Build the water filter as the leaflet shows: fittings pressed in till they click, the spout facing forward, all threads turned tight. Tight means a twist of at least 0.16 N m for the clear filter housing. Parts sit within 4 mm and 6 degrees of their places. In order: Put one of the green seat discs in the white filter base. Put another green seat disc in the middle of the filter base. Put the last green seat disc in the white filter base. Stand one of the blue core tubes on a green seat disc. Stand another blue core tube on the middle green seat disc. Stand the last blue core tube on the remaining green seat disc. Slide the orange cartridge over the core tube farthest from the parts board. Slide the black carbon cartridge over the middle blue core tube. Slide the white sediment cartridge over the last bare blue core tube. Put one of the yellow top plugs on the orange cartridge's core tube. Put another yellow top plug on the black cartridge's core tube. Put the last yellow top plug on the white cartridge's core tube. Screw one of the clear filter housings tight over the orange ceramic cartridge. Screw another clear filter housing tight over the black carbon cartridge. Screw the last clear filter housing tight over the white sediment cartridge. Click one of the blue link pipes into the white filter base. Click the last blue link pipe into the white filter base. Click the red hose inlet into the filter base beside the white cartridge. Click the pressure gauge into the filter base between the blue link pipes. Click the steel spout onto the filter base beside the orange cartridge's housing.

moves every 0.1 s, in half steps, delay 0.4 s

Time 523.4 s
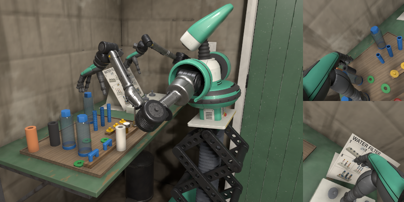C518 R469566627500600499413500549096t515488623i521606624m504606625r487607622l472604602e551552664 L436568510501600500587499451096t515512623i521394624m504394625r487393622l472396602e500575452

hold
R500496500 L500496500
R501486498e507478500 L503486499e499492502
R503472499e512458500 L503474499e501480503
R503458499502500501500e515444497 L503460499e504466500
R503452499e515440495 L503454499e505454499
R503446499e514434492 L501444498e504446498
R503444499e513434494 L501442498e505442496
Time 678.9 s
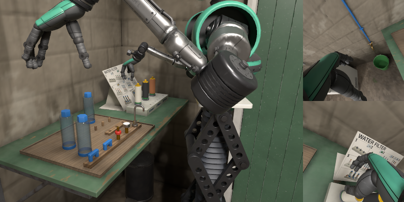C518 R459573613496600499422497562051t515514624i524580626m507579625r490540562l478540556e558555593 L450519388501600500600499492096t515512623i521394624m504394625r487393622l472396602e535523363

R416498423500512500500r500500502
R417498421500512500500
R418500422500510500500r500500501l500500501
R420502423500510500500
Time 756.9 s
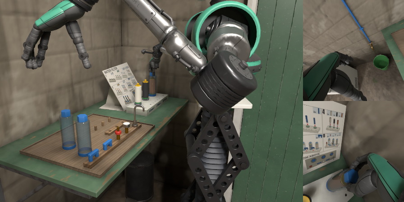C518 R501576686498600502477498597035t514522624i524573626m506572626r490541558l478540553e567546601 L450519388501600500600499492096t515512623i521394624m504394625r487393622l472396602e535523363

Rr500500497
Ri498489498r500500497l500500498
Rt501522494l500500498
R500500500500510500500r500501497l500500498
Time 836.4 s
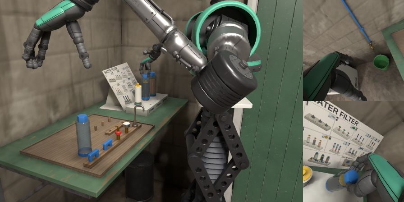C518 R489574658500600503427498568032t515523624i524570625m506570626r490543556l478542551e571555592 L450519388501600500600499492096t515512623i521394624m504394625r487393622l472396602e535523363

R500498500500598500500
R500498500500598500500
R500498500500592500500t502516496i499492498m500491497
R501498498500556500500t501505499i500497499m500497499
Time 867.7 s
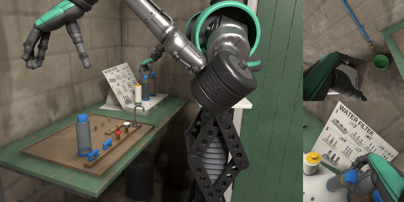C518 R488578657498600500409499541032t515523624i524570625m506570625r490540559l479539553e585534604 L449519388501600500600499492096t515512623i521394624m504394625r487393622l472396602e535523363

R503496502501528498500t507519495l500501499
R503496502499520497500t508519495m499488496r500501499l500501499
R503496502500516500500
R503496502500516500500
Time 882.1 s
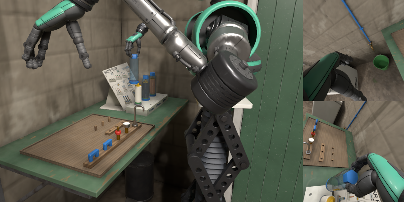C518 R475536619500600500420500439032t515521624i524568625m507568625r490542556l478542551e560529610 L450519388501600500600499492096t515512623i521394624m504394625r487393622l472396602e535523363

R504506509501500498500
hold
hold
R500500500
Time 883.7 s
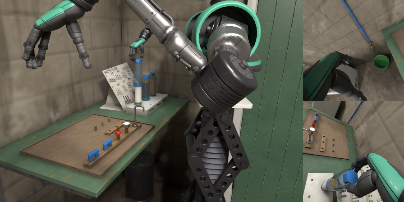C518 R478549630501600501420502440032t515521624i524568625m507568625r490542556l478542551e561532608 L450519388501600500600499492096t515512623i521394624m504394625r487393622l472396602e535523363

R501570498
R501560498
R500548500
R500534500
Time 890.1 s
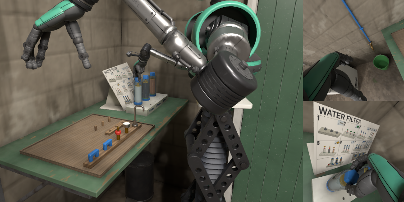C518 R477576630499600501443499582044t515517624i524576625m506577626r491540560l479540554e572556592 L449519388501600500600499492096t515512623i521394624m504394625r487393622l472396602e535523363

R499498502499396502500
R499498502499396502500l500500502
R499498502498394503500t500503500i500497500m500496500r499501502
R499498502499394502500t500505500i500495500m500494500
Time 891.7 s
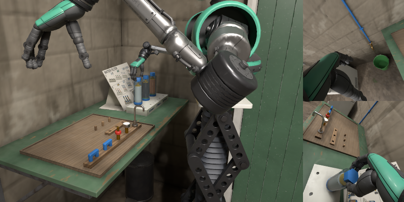C518 R478576631500600500424500435032t515523624i524571625m506570625r490540563l479539557e564537606 L449519388501600500600499492096t515512623i521394624m504394625r487393622l472396602e535523363

R501500498502604501500
R501500498503604499500t503520495m499488496r500501497l500501498
R499500497500606500500
R499500497500606500500
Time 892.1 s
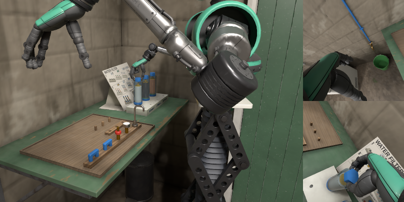C518 R477576630500600499400500493032t514524624i525571625m507570626r490540560l479539554e575544601 L450519388501600500600499492096t515512623i521394624m504394625r487393622l472396602e535523363

R498500499500606500500r500501499l500501499
R498500499501606498500
R497498498501598498500t502516496i498491498m499491497
R497498498501560498500t501506499i499497499m500497499
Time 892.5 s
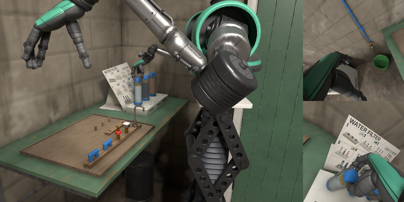C518 R478577630498600500429499571032t515523624i525571625m507570625r490541557l478540552e576552594 L450519388501600500600499492096t515512623i521394624m504394625r487393622l472396602e535523363

Rt501500500i500501500m500501500r500499500l500499501
Rt501499500i501502500m501502500
R500498500498492499500t501499500i501503500m500502500
R500500500498458499500t501498500i500503500m500502500
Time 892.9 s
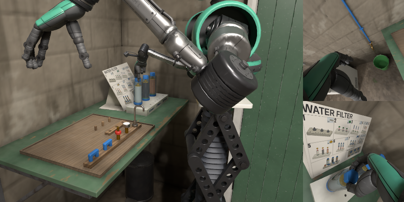C518 R478576631498600502486498599033t514522624i524570625m506570625r490542557l478541551e564556593 L449519388501600500600499492096t515512623i521394624m504394625r487393622l472396602e535523363

R500502500501422498500t501495500i500505500m500506500r500500502l501500501
R503500499500404500500i499504500r500499504l501499504
R504498500500400500500
R502498501499398502500t500499500r500500506l500499502
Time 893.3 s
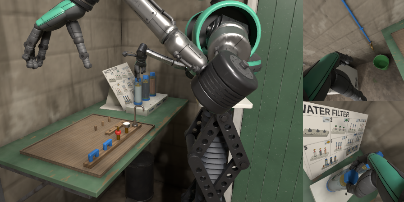C518 R477576631498600501482499598037t514521624i525573625m507572626r490541557l478540552e563555593 L450519388501600500600499492096t515512623i521394624m504394625r487393622l472396602e535523363

R500500500499398502500l500500502
R499500502499398502500
R499498502499398502500r500500502
R499498502499398502500l500500502
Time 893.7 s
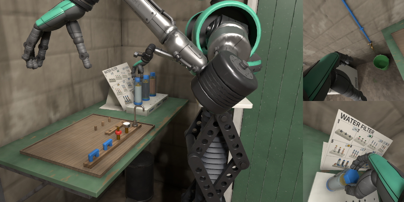C518 R478577630500600500418500558046t515516624i524577625m507578626r490540562l479539556e578551595 L450518388501600500600499492096t515512623i521394624m504394625r487393622l472396602e535523363

R499498502499398502500t500503500i500497500m500496499l500500502
R500500500499398502500t500505500i500495500m500494499
R498498499499406502500m500495500
R499496502499440502500t500504500i500495500m500496500
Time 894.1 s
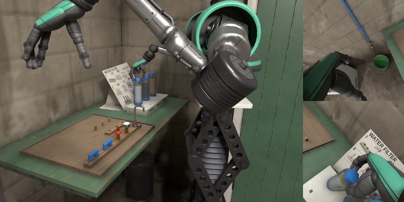C518 R477577630500600500401500489047t515516624i524578625m507578626r490540565l478539558e576543601 L450519388501600500600499492096t515512623i521394624m504394625r487393622l472396602e535523363

R501496503500476500500t500504500i500495500m500496500
Rt500504500i499500500m500495500
R503500499498506499500t499500500i500499500m499500500
R504500500498540499500t500508499i499495499m499497499r500500499
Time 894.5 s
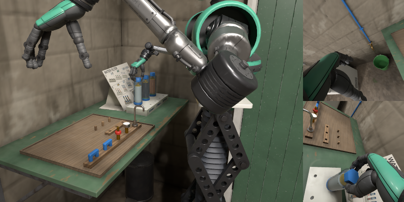C518 R478576631500600500425500434037t515521624i524573625m507572625r490540566l478539559e565536607 L450519388501600500600499492096t515512623i521394624m504394625r487393622l472396602e535523363

R503502502500578500500t502516496i499490498m499493497r500500497l501500497
R503500502502598501500t503521494i499489497m500489496
R502500501502602501500r500500497
R500498500500602500500t502519495i499488497m500487496r500500497l501501498e543534470
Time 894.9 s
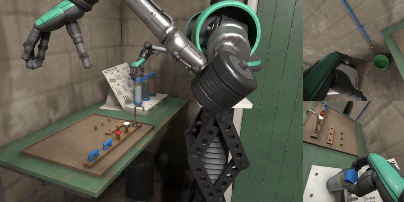C518 R478576631501600500419500441035t514522624i524572626m506571626r490540566l478539559e567537606 L450519388501600500600499492096t515512623i521394624m504394625r487393622l472396602e535523363

R500498500500602500500l501501498
R498498499500602500500r500500497l500500498
R499498497502602501500r500500497l500500498
R498498499502602501500
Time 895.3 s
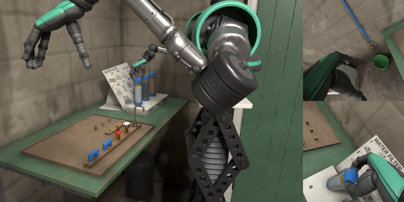C518 R477577630500600500400500507032t515524624i524571625m507571625r491540562l479540556e579544600 L450519388501600500600499492096t515512623i521394624m504394625r487393622l472396602e535523363

R498498499500602500500t502520495r499501498l500501498
R498498499500602500500
R498498499500594500500t502516496i499492498m499492497r500501499
R498498499501560498500t501506499i500497500m500497499r501500500
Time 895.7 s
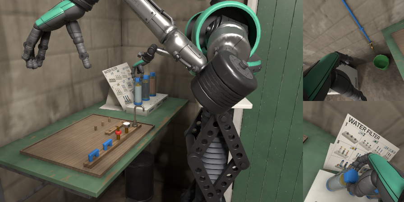C518 R478577630499600500431499572032t515523624i524570625m507570625r491540559l479540553e577549597 L450518388501600500600499492096t515512623i521394624m504394625r487393622l472396602e535523363

R498498499501520498500t501500500i500501500m500501500r501499501l500499501
Rt501499500i500502500m500501500r500499501
R500498500500492500500t501499500i500502500m500502500
R500500500498458499500t501498500i500503500m500502500
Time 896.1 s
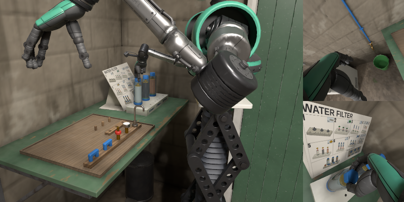C518 R478577631498600501486498599033t514523624i524570625m506570625r491541557l479541552e565553596 L449519388501600500600499492096t515512623i521394624m504394625r487393622l472396602e535523363

R500502500499420497500t501495500i500505500m500505500r500500501l501500501
R502500501500400500500i500504500m500505500r500500503l501499504
R502498501500396500500t500497500r500500504
R502498501499394502500r500500502l500499503
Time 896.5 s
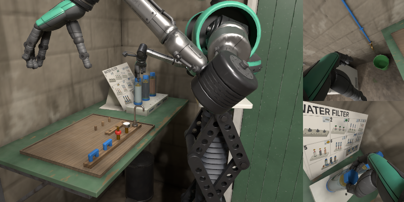C518 R478577631498600501475499597037t514520624i524573625m506572625r491540558l478540553e567552596 L450519388501600500600499492096t515512623i521394624m504394625r487393622l472396602e535523363

R502498501499394502500r500500502l500500503
R501498503499396502500r500500502l500500502
R499498502499396502500
R499500502499394502500i500501500r499500502l500500501
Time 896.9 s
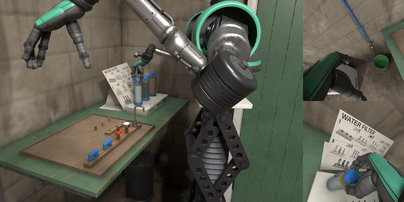C518 R477577630500600500417500555046t515516624i524577625m506577625r491540562l479539557e579547598 L450518388501600500600499492096t515512623i521394624m504394625r487393622l472396602e535523363

R499500502499394502500t500503500i500497500m500497500r499501502
R498498499499394502500t500505500i500495500m500495500
R498498499497402501500t500505500m500495500
R499496502497436501500t500505500i500495500m500495500r500500501
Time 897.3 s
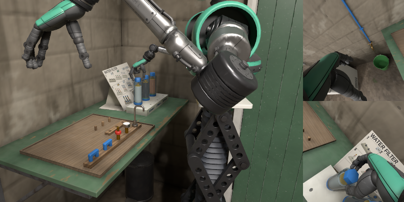C518 R478577630501600500401501484046t515516624i524577625m506577625r491540564l479539559e577540603 L450519388501600500600499492096t515512623i521394624m504394625r487393622l472396602e535523363

Rt500504500i500495500m500495500
Rt500504500i499500500m500495500
Rt500501500i499499500m500499500
R502500501500508500500t501509498i499495499m500497498r500500499l500500499
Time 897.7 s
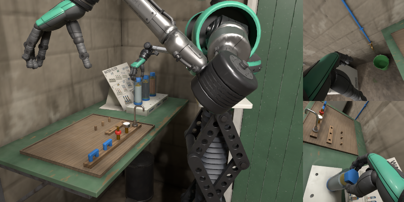C518 R478577631501600500430500428036t515521624i524573625m506572625r490540566l479539559e563532608 L449519388501600500600499492096t515512623i521394624m504394625r487393622l472396602e535523363

R502500501500542500500t501516496i499490498m500492497r500500497l501500497
R502500501500580500500t502518495i499489497m500491496
R504500500500600500500t501514497i499491498m499492498r500500497
R504498500502604501500t502515496i499491498r500500497l501501497e569540466
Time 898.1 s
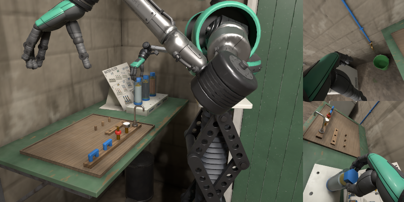C518 R478577631500600500430500428035t515522625i524573626m506571626r490540566l479539559e563532608 L450519388501600500600499492096t515512623i521394624m504394625r487393622l472396602e535523363

R502498501502606501500t502517496i499489498m499490497
R500500500500606500500t503519495i499488497m500489496r500500497
R499498497500606500500r500501497l500500498
R499498497500606500500l500500498
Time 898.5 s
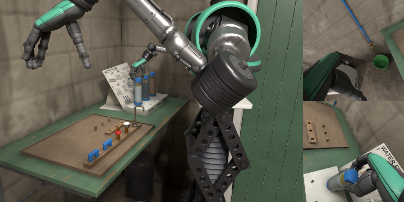C518 R477577630500600500401500483033t514524624i524572625m506571625r490540562l479539556e577539604 L450519388501600500600499492096t515512623i521394624m504394625r487393622l472396602e535523363

R498498499500606500500r500501497
R498498499500604500500l500501498
R497498498501604498500
R497498498501598498500t502515497i499492499m499492498r500501499
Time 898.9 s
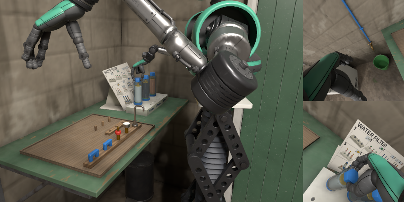C518 R477577630499600500417500556032t515524624i524571625m507570625r490541559l479540553e581544599 L450519388501600500600499492096t515512623i521394624m504394625r487393622l472396602e535523363

R498498499501562498500t501505499i500497499m500497499r500500501l500500501
Rt501500500i500501500m500501500l500499501
Rt501499500i500502500
R500498500500492500500t501499500i500503500m500502500
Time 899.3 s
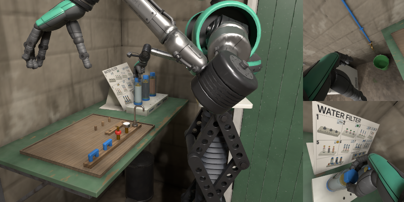C518 R478577631498600501477499597032t514523624i524571625m507570625r490541557l479541551e569548599 L450518388501600500600499492096t515512623i521394624m504394625r487393622l472396602e535523363

R500500500500460500500t501498500i500503500m500502500
R500500500501424498500t501495500i500504500m500505500r500500501l501500501
R502500501500404500500m500505500r500499504l501499504
R503498502500398500500l500499503
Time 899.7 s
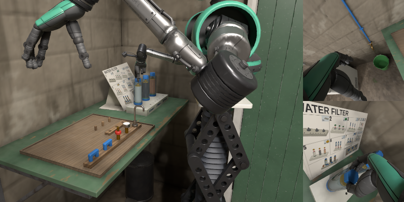C518 R478577631498600501485498599036t514521624i524573625m507572625r490541558l478540552e566548599 L450519388501600500600499492096t515512623i521394624m504394625r487393622l472396602e535523363

R503500502500398500500i499501500r500499503
R502498501500400500500r500500502l500500502
R500500500499400502500r500500502
R499500502499398502500r500500502
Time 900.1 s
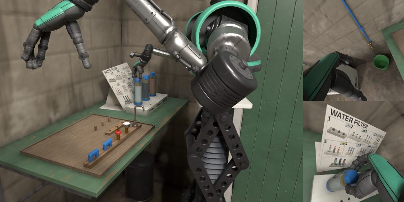C518 R477577630500600500430499572045t515516624i524577625m507577625r490540561l479539555e579545599 L450519388501600500600499492096t515512623i521394624m504394625r487393622l472396602e535523363

R499500502497398501500r500500502l500500502
R499498502497400501500t500503500i500498500m500497500r500500503l500500503
R498498499499400502500t500505500i500495500m500495500
R498498499499406502500t500505500
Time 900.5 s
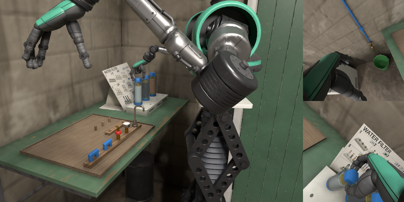C518 R477577630500600500400500507046t515516624i523577625m507577625r490540564l479539557e581539602 L450519388501600500600499492096t515512623i521394624m504394625r487393622l472396602e535523363

R499498502499438502500t500504500i500496500m500495500
Rt500504500i500496500m500495500
Rt500504500i501500500m500495500
R504498500498508499500t500501500m500499500
